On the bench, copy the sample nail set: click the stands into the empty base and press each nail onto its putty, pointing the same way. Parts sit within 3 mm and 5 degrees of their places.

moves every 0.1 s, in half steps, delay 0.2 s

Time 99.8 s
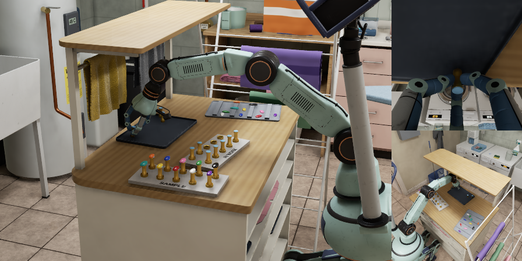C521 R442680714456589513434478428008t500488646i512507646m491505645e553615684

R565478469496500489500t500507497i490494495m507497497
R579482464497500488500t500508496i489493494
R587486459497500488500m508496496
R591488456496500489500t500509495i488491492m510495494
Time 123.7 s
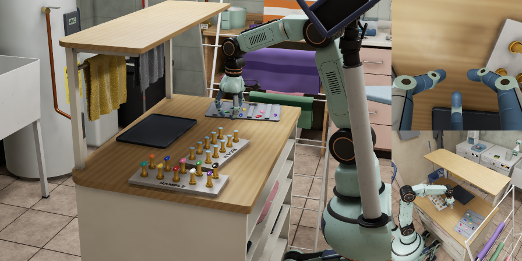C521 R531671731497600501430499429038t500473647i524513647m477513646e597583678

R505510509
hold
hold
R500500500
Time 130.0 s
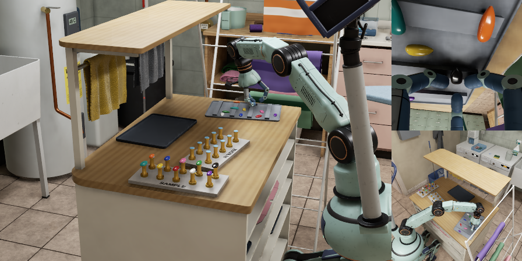C521 R562685804533594499551484585025t500479633i518511633m482511633e582620729

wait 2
Rt500504501i497497501m504497500
hold
Rt500504501i496497501m504497500
R502504501500500500500t500499500i500499500m501500500
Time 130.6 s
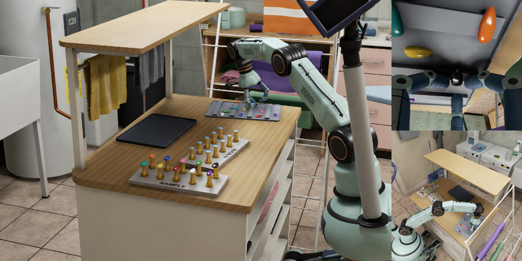C521 R562685804533595498551484584025t500480632i517511632m482511633e582620729

Rt500501498i497497497m502499498
Rt500502498m503499498
Ri497497498m503498498
R500502500
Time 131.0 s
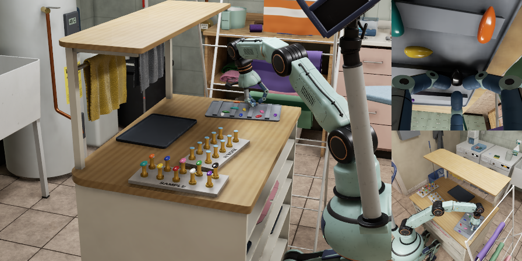C521 R562685804532595499551484584018t500482632i515510633m486508633e582620729

hold
hold
R500500500
R500496500
R500488500
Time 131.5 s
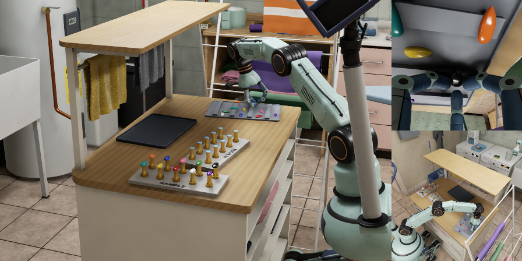C521 R562685804532595498551484584016t500482632i514510632m489506631e582620729

R500482500i499496498m499500500
R498476490t500502499
R489472471500502500500
R479470447500506500500
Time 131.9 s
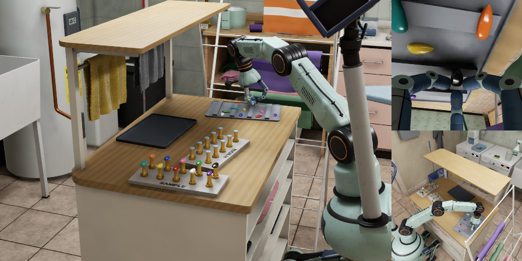C521 R562683804533595498551484584016t500482632i514510632m489506631e582619729

R471470426500512500500
R464472412499516502500
R462476405499516502500
R462480405500512500500
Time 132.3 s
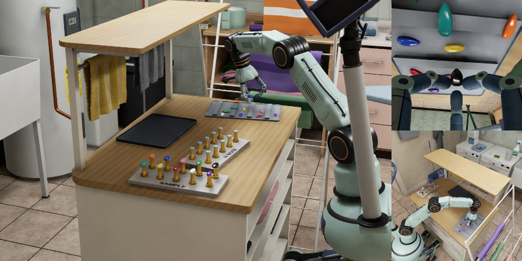C521 R557676791532595497557484581017t500482632i515509632m488506631e581611721

R460482402500512500500
R460484402498512499500
R461486405497512501500t500503499m501500500
R461488405499512502500i497496498
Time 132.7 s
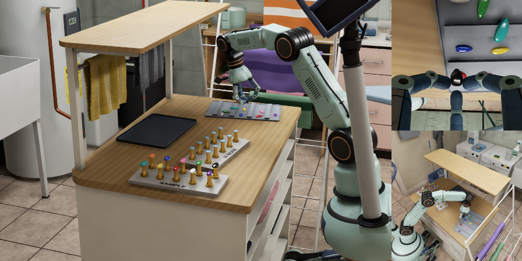C521 R548672770531595494564483575017t500482632i515509632m488506631e581601707

R462490405500512500500
R461490405498512499500t500503498
R461492405497512501500
R462494405497512501500
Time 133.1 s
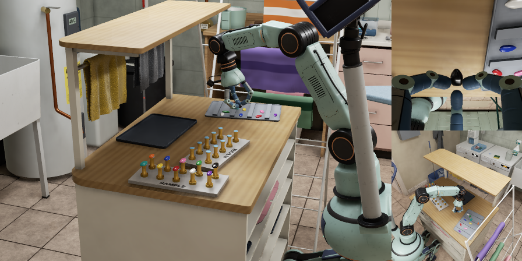C521 R540669748531595492571483569016t500482633i515509632m489506631e582594696

R461494403498512499500
R462496407498514499500
R464498412498514499500
R469500421498514499500
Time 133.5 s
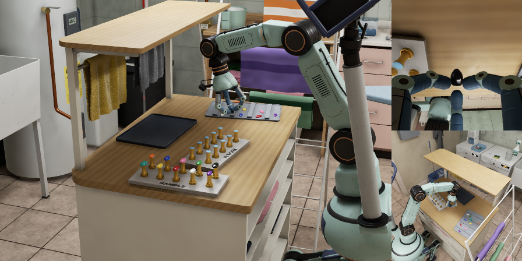C521 R532668727530595488576484562016t500482633i515509632m489506631e583591687

R474502434498512499500
R478504449499508502500
R484506462499504502500t500502499i499496499m499500501
R491506476
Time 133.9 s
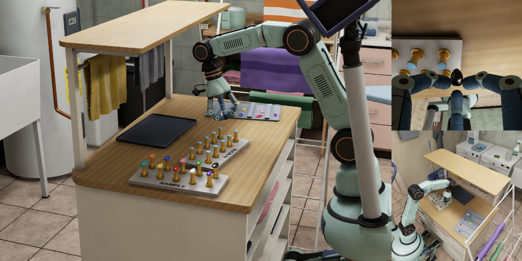C521 R525668710529595485582483555016t500482633i515509632m489506631e583590682

Rm499500500
Ri498497498
hold
R500500500
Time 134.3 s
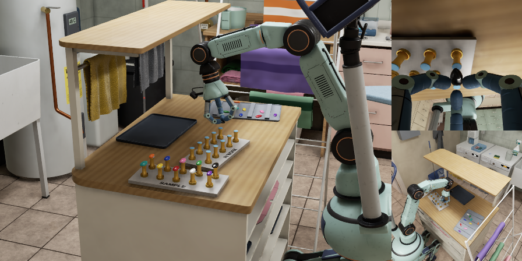C521 R523669706529595485583484554017t500482633i516509633m488506631e582590681

R500506500500502500500
R500514500499506497500
R500520500499508497500
R501520498498506499500
